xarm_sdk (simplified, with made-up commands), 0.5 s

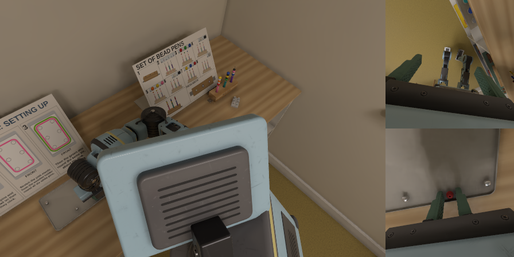R 512 -220 797, 0 0 -100, -69 -73 0, 25. L 339 135 1044, 0 0 -100, 0 -100 0, 110. Base. Camera 217 66 1741, -4 -55 -83, -100 -5 8
right.set_servo_cartesian([512.2, -219.7, 796.9, 180.0, -0.2, -43.4])
right.set_gripper_position(191)
left.set_servo_cartesian([339.5, 135.4, 1044.3, 179.9, 0.1, 0.0])
left.set_gripper_position(850)
base.move(0.0, 0.0, 0.0)

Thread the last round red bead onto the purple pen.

right.set_servo_cartesian([510.8, -221.5, 807.1, 180.1, -0.2, -43.4])
right.set_gripper_position(0)
